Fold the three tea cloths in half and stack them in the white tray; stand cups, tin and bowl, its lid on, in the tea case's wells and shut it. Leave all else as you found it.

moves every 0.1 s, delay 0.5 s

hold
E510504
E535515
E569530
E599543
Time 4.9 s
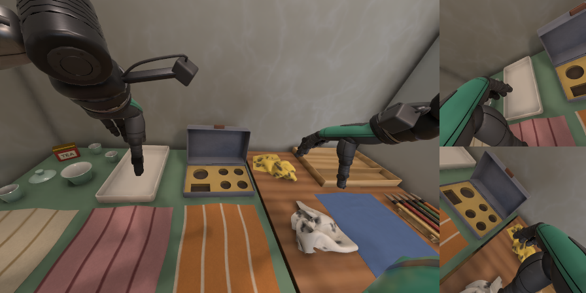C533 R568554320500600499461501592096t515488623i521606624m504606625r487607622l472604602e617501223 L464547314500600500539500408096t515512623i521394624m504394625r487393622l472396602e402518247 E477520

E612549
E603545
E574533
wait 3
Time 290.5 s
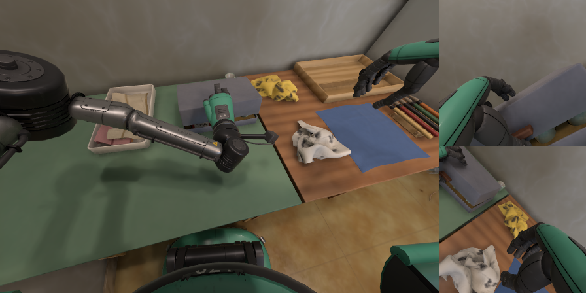C557 R589554320500600500456500590030t515524624i521569626m504570625r487570621l472572609e631528224 L506584341493569572517572433078t515500625i524407626m506406626r490460566l479461560e435536293 E496544

L500505499r500500501e499511497
L499505500501500500500t500499500e498510497
Lt500501500e498507499
L499504502500500500500
L499503502r500501500
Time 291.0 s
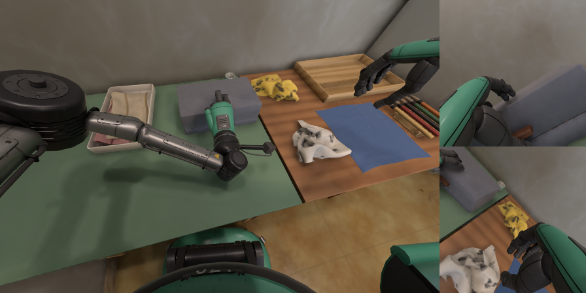C557 R589554320500600500456500590030t515524624i521569626m504570625r487570621l472572609e631528224 L506587340492562578515578439078t515500625i524407626m506406626r490459566l479461560e436543292 E496544

hold
hold
Rt500499500i500502500 Lr500501500
Rt500492502i501511502m500506501r501495498l500499500
Rt500479502i501520502m501518502r501482486l503486496
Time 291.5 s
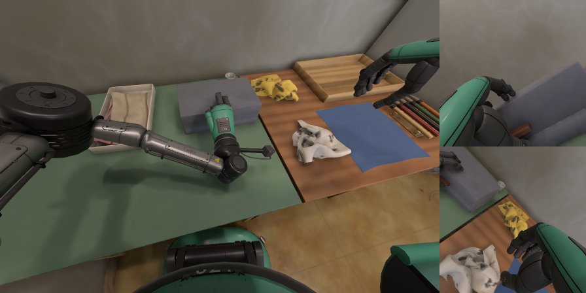C557 R589554320500600500456500590030t515524624i521569626m504570625r487570621l472572609e631528225 L506588340491561578515579440078t515499625i524407626m506406626r490459566l479461560e436545292 E496544

Rt501471500i502530499m502529501r502471467l507469479 Lr500501500
Rt501472497i502526497m502530499r502477456l507469461
Rr502488464l503484459
Rt500491498r501498480l500497472 Lr500501500
Rl500500490
Rr500500495l500500495
R497500505t500511501i500495501m500495500r500501496 L500502501
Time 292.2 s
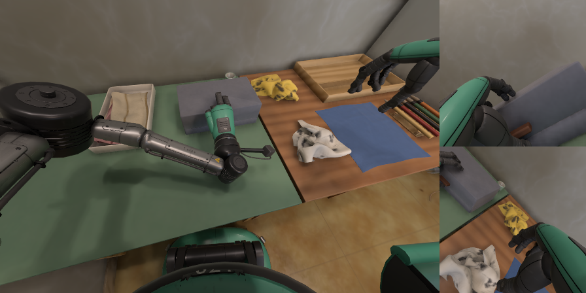C557 R589554320500600500456500590077t515501626i523595627m505592627r489545598l477548597e631528225 L506588340491561578515579440078t515500625i524407626m506406626r490460566l479461560e436545292 E496544

R493500513500501500500i500489501m500489500 L500501499r501501499e497505498
R488500520t500511501i500488501m500489500 L501500499e497506497
R485500524500501500500t500510500i500489500m500489500
R483500526501501500500t500506500i500496500m500495500 L500499500
R482500528501502500500t500505500i500496500m500495500
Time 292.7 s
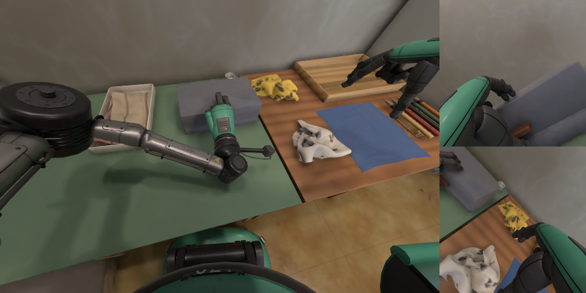C557 R589554320500600500456500590096t515488623i524606624m506606625r490540568l479539561e631528225 L506588340491561578515579440078t515500625i524407626m506406626r490460566l479461560e436545292 E496544

R480501530501502500500i500501500m500499500 Lr499499501
R479501531501502500500t500510500i500496500m500495499r500500499l501500499
R477502533501502500500t500501500i500499500m500498500r500499500l501500500
R476501534501502500500t500506500i500497500m500497500r500500499
R475502535501502500500t500496500i500499500m501500500r500500501l500500501
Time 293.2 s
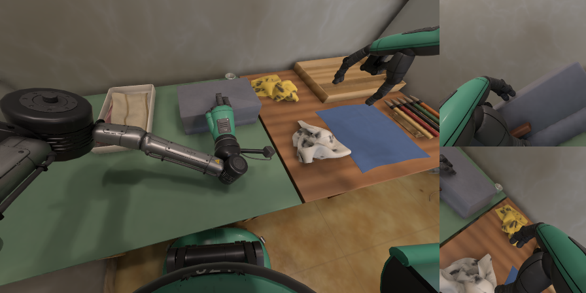C557 R582555331500600500458500591072t515504624i524591626m506591625r490540566l478539559e631526239 L507588340491562578515578440078t515500625i524407626m506406626r491461565l479461560e435547291 E496544

R475502536501502500500
R474503537501502501500
R473503537501503501500e479495536
R472503537501503500500r500500499
R470503537501503500500
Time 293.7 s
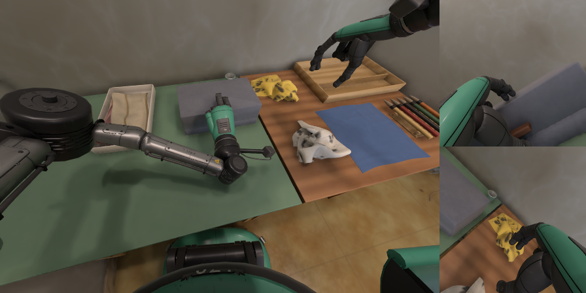C557 R571555347500600501461499592062t515510624i524588626m506587625r490540566l479539559e625525258 L507588340492562578515578440078t515500625i524407626m506406626r490460566l479461560e435547291 E496544

R467504538501503500500
R464506538501503500500
R462507537501504500500
R461508535501504500500
R462509533502504500500e459498526
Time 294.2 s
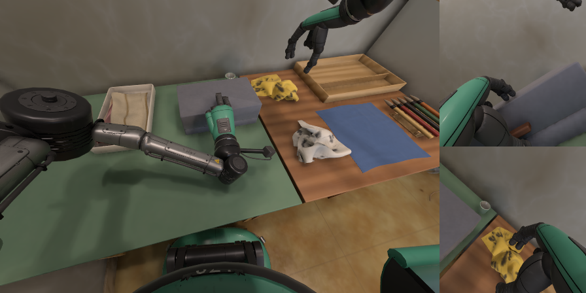C557 R558557365500600501465499594066t515507624i524587626m507588625r490540566l479539560e614523276 L507588339492562578515578440078t515500625i524407626m506406626r490460566l479461560e435547291 E496544

R463510531502503500500
R465511528502503501500
R468513524501503501500
R473514521501503500500
R478515518501502500500
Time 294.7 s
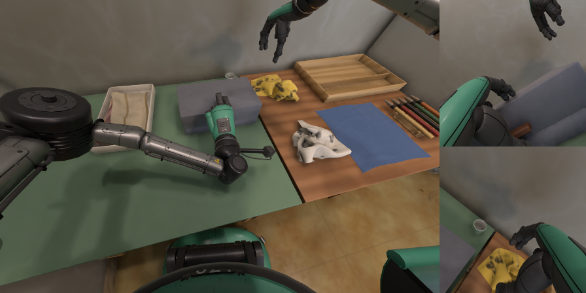C557 R538561385500600501471498596066t515507624i524587626m507588625r490540566l479539560e594523293 L507588340492562578515578440078t515500625i524407626m506406626r490460566l479461560e435547291 E496544

R482518515501502500500
R485522513
R487527510
R489530508
R491530506
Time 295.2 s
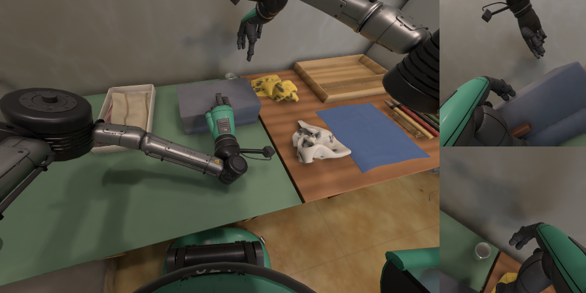C557 R524567397499600502475497597066t515507624i524587626m507588625r490540566l479539560e574525301 L507588340492562578515578440078t515500625i524407626m506406626r490460566l479461560e435547291 E496544

R493528505
R495520503
R497510502
hold
hold
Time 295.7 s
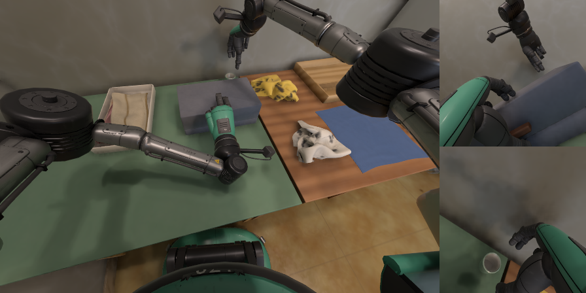C557 R517580402499600503476497597066t515507624i524587626m507588625r490540566l479539560e562531302 L507588340492562578515578440078t515500625i524407626m506406626r490460566l479461560e435547291 E496544

hold
hold
R500501502499500500500
R500504503
R499508504498500500500
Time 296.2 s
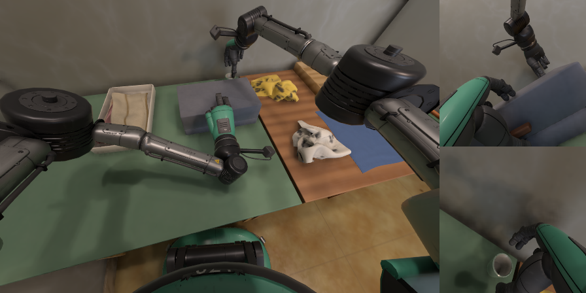C557 R515587404499600504476496597066t515507624i524587626m507588625r490540566l479539560e558534302 L507588340492562578515578440078t515500625i524407626m506406626r490460566l479461560e435547291 E496544

R499509503
R499510501499500500500
R500511500499500499500
R500512500
R499511500
R500509500
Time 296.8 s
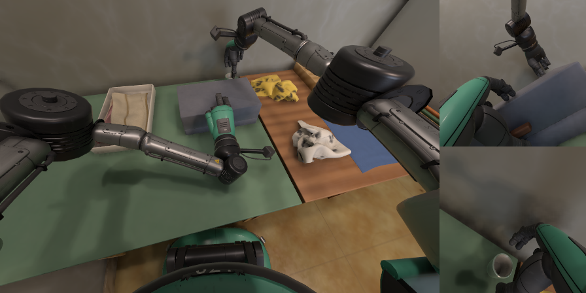C557 R515589405499600502476498597066t515507624i524587626m507588625r490540566l479539560e551535302 L506588340492562578515578440078t515500625i524407626m506406626r490460566l479461560e435547291 E496544

R501507499
R500504499
hold
hold
hold
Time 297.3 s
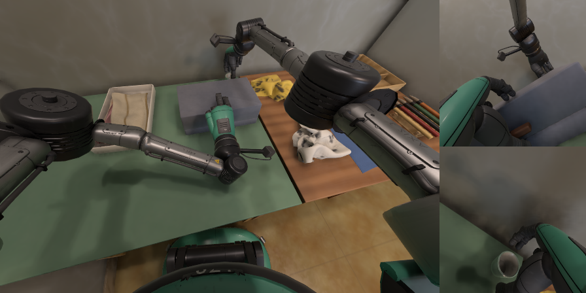C557 R515594405500600501476499597066t515507624i524587626m507588625r490540566l479539560e543536301 L507588340492562578515578440078t515500625i524407626m506406626r490460566l479461560e435547291 E496544

R500500500
Rt500505500i500496500m500495500
hold
Ri500496500m500495500
Rt500504500i500496500m500495500
Rt500504500i500495500m500495500
Rt500504500m500495500
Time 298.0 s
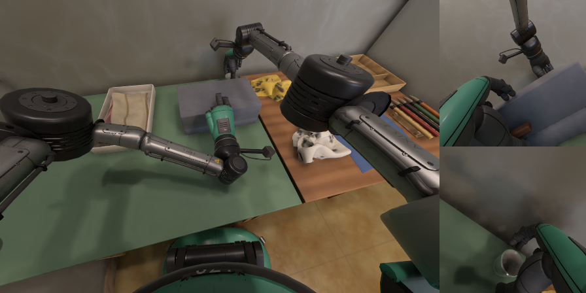C557 R515596405500600501476499597065t515507624i524587626m507587625r490540566l479539560e543537300 L507588340492562578515578440078t515500625i524407626m506406626r490460566l479461560e435547291 E496544

Rt500504500i500495500m500495500
Rt500504500i500495500m500495500
Rt500504500i500494500m500495500
Rt500504500i500494500m500495500
Rt500504500i500494500m500495500
